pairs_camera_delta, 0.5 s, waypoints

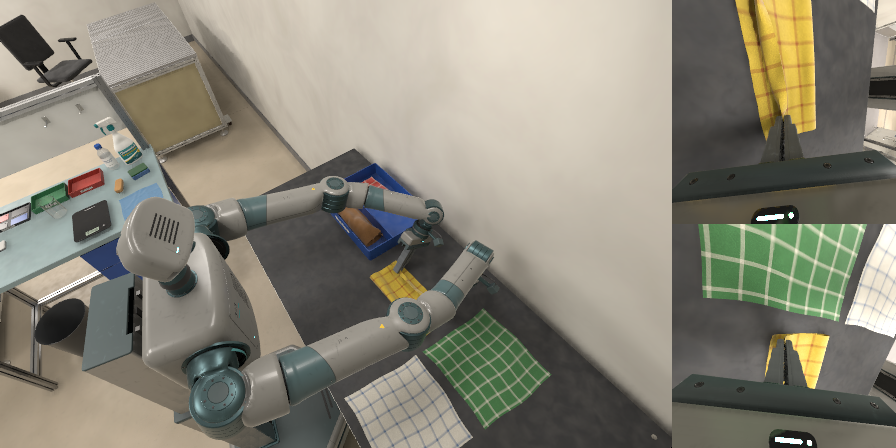R 363 291 1161, -19 77 60, -81 22 -55, 3. L 232 167 1287, -36 80 48, -75 6 -66, 3. Base. Camera 1150, -13 -63 -77

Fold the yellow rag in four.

R: position x=+2 y=-1 z=+0 rotation rx=-0.1 ry=+0.2 rz=-0.1 grip=+10 | L: position x=+2 y=-1 z=-1 rotation rx=+0.0 ry=-0.1 rz=+0.1 grip=+15 | base forward=+0 left=+0 turn_left=+0.0
